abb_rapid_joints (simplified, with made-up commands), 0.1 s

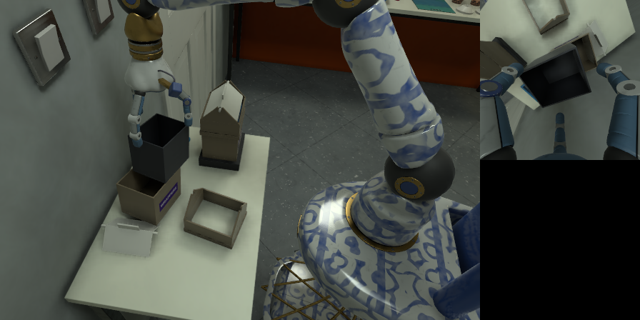R joints 21 37 33 71 -11 77 -21, 591 19 219, -2 13 -99, 87 50 4, 124, tips 0 -70 147, 61 35 146, -60 35 147. Torso joints 472. Camera 290 451 656, 16 -66 -74, -95 -30 6
MoveAbsJ [21.0,36.5,32.7,71.4,-11.3,77.5,-21.2], v10, fine, tool0;
g_MoveTo 123.9;
Set_thumb [0.0,-70.0,146.8];
Set_index [60.9,35.0,146.5];
Set_middle [-60.3,34.9,147.0];
Set_torso [472.3];

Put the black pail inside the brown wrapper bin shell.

MoveAbsJ [21.4,35.1,32.5,73.5,-10.6,75.8,-19.1], v100, fine, tool0;
g_MoveTo 124.2;
Set_thumb [0.0,-70.1,146.8];
Set_index [60.6,35.5,146.3];
Set_middle [-60.6,35.2,146.9];
